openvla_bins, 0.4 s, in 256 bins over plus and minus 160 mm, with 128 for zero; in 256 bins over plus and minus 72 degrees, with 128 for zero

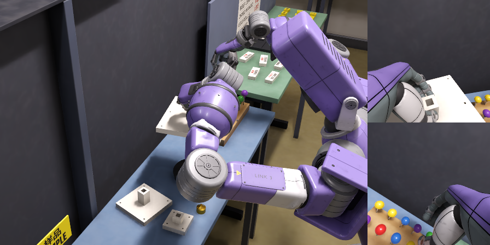R 145 -180 1651, -2 83 55, -90 -26 36, 28, tips 15 25 124, 24 68 125, 6 68 125, -10 40 66. L 38 -50 1364, 15 46 88, 95 17 -25, 20, tips 15 -30 123, 23 -66 124, 6 -65 125, -11 -43 56. Camera 980, 2 -83 -55

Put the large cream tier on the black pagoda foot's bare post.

128 128 128 128 128 128 76 128 128 128 128 128 128 128 128 128 128 128 128 128 136 133 128 128 128 14 128 128 128 128 128 128 128 128 128 128 128 128
